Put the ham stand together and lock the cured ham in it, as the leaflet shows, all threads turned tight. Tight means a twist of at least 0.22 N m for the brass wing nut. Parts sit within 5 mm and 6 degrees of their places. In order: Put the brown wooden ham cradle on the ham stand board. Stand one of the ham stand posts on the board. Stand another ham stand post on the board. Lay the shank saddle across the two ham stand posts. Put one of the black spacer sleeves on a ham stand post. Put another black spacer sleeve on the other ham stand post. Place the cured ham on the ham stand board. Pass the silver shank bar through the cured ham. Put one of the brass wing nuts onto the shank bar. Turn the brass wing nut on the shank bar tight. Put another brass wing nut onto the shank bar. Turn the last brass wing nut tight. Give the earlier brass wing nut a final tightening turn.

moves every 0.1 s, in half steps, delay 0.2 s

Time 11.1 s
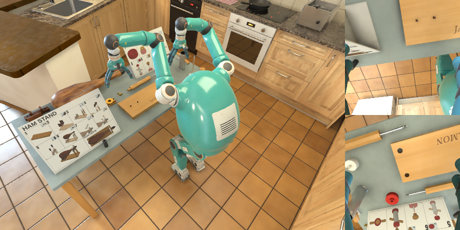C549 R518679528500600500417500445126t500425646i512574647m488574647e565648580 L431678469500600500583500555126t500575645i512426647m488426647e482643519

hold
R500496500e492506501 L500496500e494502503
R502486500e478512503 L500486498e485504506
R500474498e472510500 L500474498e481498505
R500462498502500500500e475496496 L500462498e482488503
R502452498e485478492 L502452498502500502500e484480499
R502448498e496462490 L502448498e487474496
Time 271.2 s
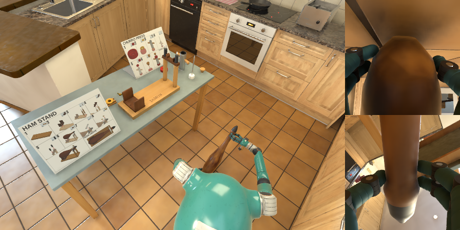C549 R643833490426497568440457433035t500473645i512524646m488526647e676825376 L603934450556559559428499570072t500546645i512462647m488452647e529837419

R486466490506498497500i500483495m500482495 L504472501505498495500
R490464489506498499500 L501470506
R491468491506498499500 L501476504506500497500
R493474493 L496468499
hold
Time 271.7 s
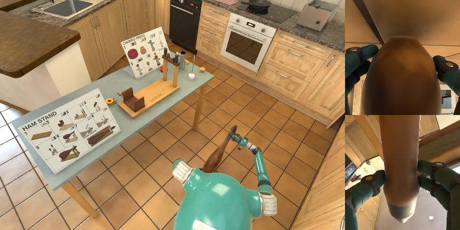C549 R640829487425497566440460431035t500473645i512524646m488526647e677827374 L603932450556556561427499569072t500546645i512462647m488452647e528837419

hold
R498492498502500500500
hold
hold
hold
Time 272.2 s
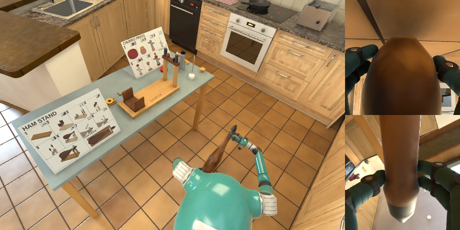C549 R640827487425496566440461430035t500473645i512524647m488526647e677827373 L603930450557555561427498569072t500546645i512462647m488452647e527836420

L502482502
L503482504
L503482504504500497500
L501482504
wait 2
R497478492502500498500 L504472501504500497500
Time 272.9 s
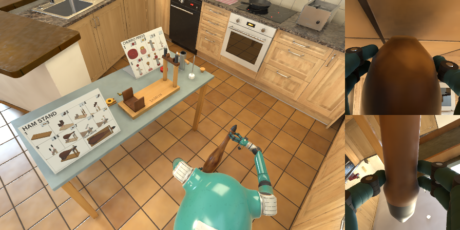C549 R640826487425496566440461430035t500473645i512524647m488526647e677827373 L603930450557555561427499569072t500546645i512462647m488452647e527836419

R496462486504500497500 L508460499506500497500e501492516
R495446481506500497500 L512448498507500495500e497488521
R494442477505500495500 L512442498505500495500
R492440475505498495500 L510440498507500495500
R492438475507498495500e530486485 L512438498509500493500
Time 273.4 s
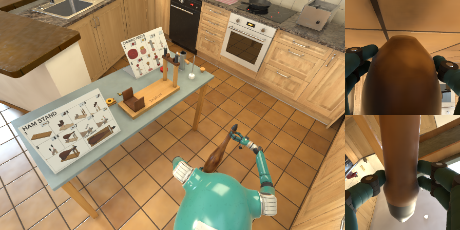C549 R639819484426496567439464430035t500473645i512524647m488526647e680826371 L605925449558552563427499568072t500546645i512462647m488452647e526834421

R492438477507500495500e532484485 L514438498507500493500
R492438477505500495500e528484487 L516438498507500493500
R492438475505500495500e527482490 L516438499509500493500
R490440475507500495500e527480490 L516440498507500493500
R493448479 L512444500507500493500
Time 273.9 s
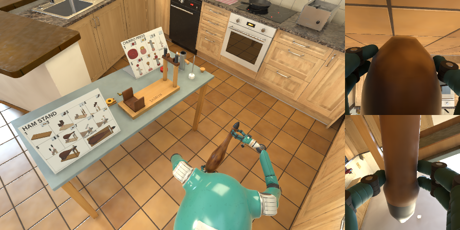C549 R638805479425497566437469428035t500473645i512524647m488526647e688823367 L607913448560547565427499568072t500546645i512462647m488452647e523831426

R495458483504498497500 L508454501
R496474490 L506466501
hold
R499492496502500500500 L503480504504500497500
hold
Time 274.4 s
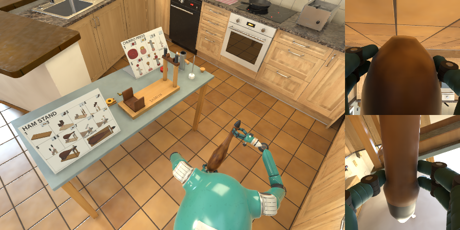C549 R636796475425497566437473427035t500473645i512524647m488526647e693819366 L610906447561544566427499568072t500546645i512462647m488452647e521829428

R499490496 L504478501
R503476495502502500500 L508466499504502497500
R509456491 L514448498
R514438488502502500500 L520430499504504497500e502476524
R520430485502504500500 L522420497e500472528
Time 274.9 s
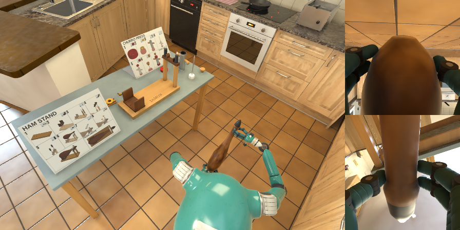C549 R637794475425497567436473428035t500473645i512524647m488526647e694818365 L610904447561544566427499569072t500546645i512462647m488452647e521829428

R520426485502504500500 L521418495504504497500e500472526
R518426485502504500500 L521418495504506497500e500472524
R518426485502504500500 L521416495e502472524
R520426483502504500500 L523416494504506497500e503472522
R520426483502504500500 L523418494e505472521
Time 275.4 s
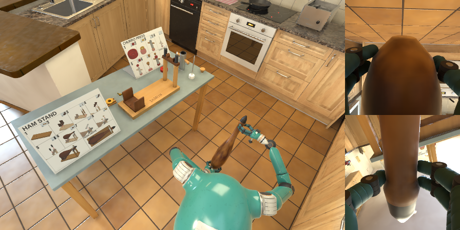C549 R643775471428497569434474430035t500473645i512524647m488526647e703807364 L616885446564543564430499571072t500546645i512462647m488452647e520820436

R520426483502504500500 L523418494503504495500e507470521
R520426485502504500500 L523418494503506495500e507468521
R520428485502504500500 L521418495e509470519
R516436485 L517428495504504497500e508476515
R510450488502502500500 L514442496502504498500e508480511
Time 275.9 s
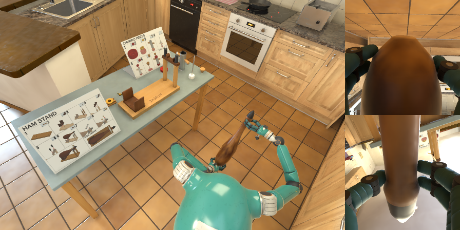C549 R649759468430497572431475432035t500473645i512524647m488526647e708798363 L621870444567542561432499574072t500546645i512462647m488452647e521814440

R505470493 L508458497e505486507
Le505496503
L502482500
hold
hold
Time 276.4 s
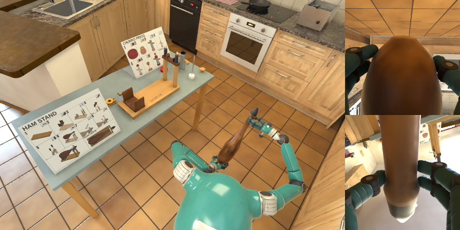C549 R651752467431497573430475433035t500473645i512524647m488526647e710792363 L623863444567543560433499575072t500546645i512462647m488452647e522810443

hold
R497488494
R497486492
R497486492
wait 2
R503474491 L506466497
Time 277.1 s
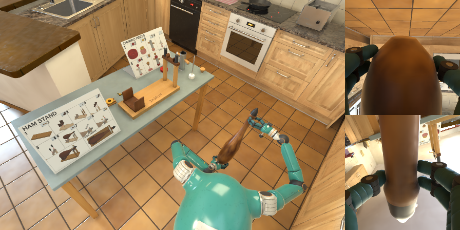C549 R651752466431497573430475433035t500473645i512524647m488526647e710792363 L623863444568542560434499575072t500546645i512462647m488452647e522810443

R508454489502502500500 L512448496504502497500
R516436485502504500500t500525491i500482494m500481494e513460494 L517428495503504495500
R518430483502504500500e513454494 L519422495502504498500
R518426483502504500500 L521418493504504497500
R520424483502504500500 L521418493504504497500e519466517
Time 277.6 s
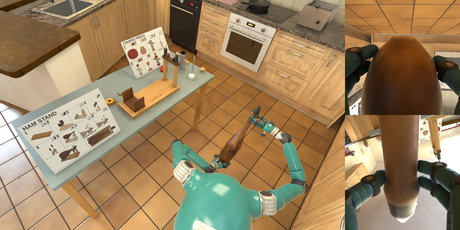C549 R653745465432497574429476434035t500473645i512524647m488526647e712787362 L625856443569542560435499576072t500546645i512462647m488452647e523808444

R520426483502504500500 L519418493501504496500e519464515
R520424483502504502500 L521418495501504496500e519462515
R517424481502504502500 L521418495504504497500e521462515
R518424483502504500500 L521418495504506497500e520460513
R518426483502504500500 L519418493e518460513
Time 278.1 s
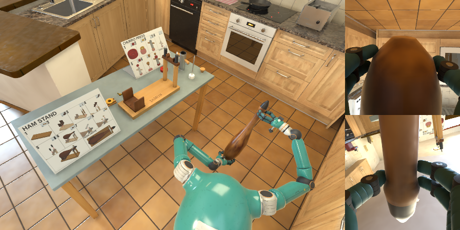C549 R659728462435497576427476436035t500473645i512524647m488526647e714776362 L631839441571542557437499578072t500546645i512462647m488452647e527799448

R517426481502504500500 L519420493503504495500e520460511
R514436484 L517428493e518464509
R510448486502502502500 L514440496502502498500e513470508
R505468491 L506458497502502498500e507482503
R499482494 Le502488502
